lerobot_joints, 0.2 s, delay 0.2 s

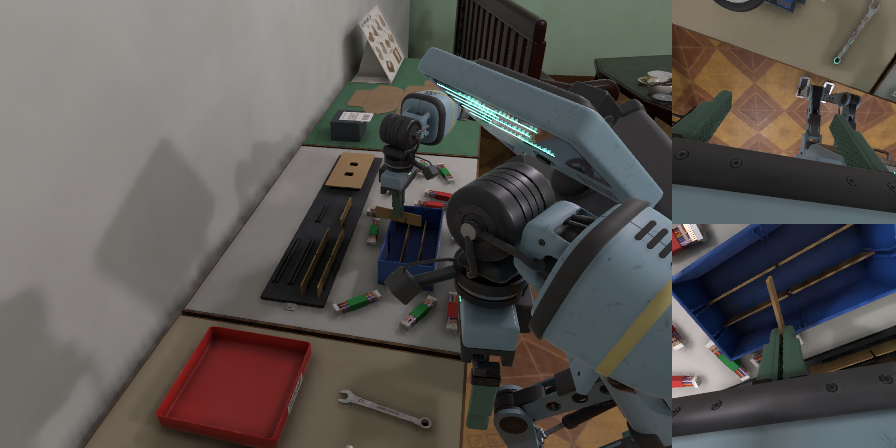R joints 142 65 -101 123 -80 91 -104, 427 -300 117, 0 -1 -100, 32 95 -1, 2. L joints 44 121 26 120 136 -102 39, 314 357 330, 0 0 -100, 0 -100 0, 110. Torso joints 314. Base. Camera 387 749 781, 15 -82 -55, -99 -16 -4
{"right_j1.pos": 141.8, "right_j2.pos": 65.3, "right_j3.pos": -100.7, "right_j4.pos": 123.4, "right_j5.pos": -80.0, "right_j6.pos": 91.4, "right_j7.pos": -103.7, "right_grip.pos": 2, "left_j1.pos": 43.8, "left_j2.pos": 121.4, "left_j3.pos": 25.9, "left_j4.pos": 119.7, "left_j5.pos": 136.4, "left_j6.pos": -102.0, "left_j7.pos": 39.5, "left_grip.pos": 100, "t1.pos": 313.6, "forward.pos": 0.0, "left.pos": 0.0, "turn_left.pos": 0.0}

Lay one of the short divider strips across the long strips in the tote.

{"right_j1.pos": 142.5, "right_j2.pos": 65.7, "right_j3.pos": -99.6, "right_j4.pos": 130.9, "right_j5.pos": -78.6, "right_j6.pos": 91.3, "right_j7.pos": -108.8, "right_grip.pos": 0, "left_j1.pos": 43.7, "left_j2.pos": 121.4, "left_j3.pos": 25.9, "left_j4.pos": 119.8, "left_j5.pos": 136.3, "left_j6.pos": -101.9, "left_j7.pos": 39.5, "left_grip.pos": 100, "t1.pos": 314.2, "forward.pos": 0.0, "left.pos": -0.2, "turn_left.pos": 0.0}
